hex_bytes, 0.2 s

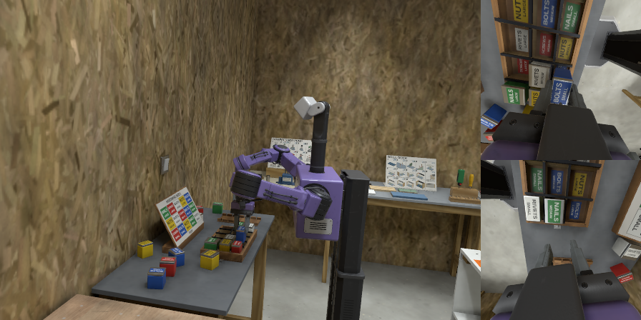R 22 541 1946, 0 100 0, -100 0 -5, 37. L 35 576 1688, 0 100 0, 97 0 -23, 34. Base. Camera 682, 1 16 99, 100 -5 0

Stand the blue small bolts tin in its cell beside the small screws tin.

8008008008008008009C380680A8738268057E5B98800800800
